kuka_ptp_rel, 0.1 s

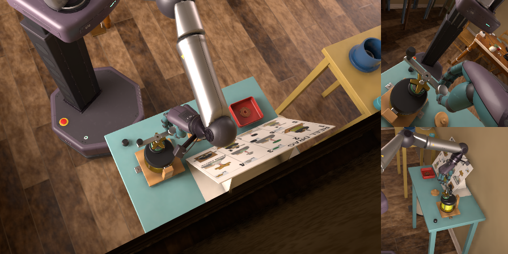R joints -11 79 -63 52 47 112 160, 553 -131 1015, -6 -7 -100, -96 27 4, 18, tips 15 32 124, 24 64 125, 7 65 125, -10 42 56, -22 41 51. Torso joints 820. Base. Camera 686 -430 1891, -10 36 -93, 83 55 12

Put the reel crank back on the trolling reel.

PTP_REL {A1 -0.01, A2 0.11, A3 0.08, A4 0.07, A5 0.03, A6 -0.17, A7 0.00}
GRIP(3.4)
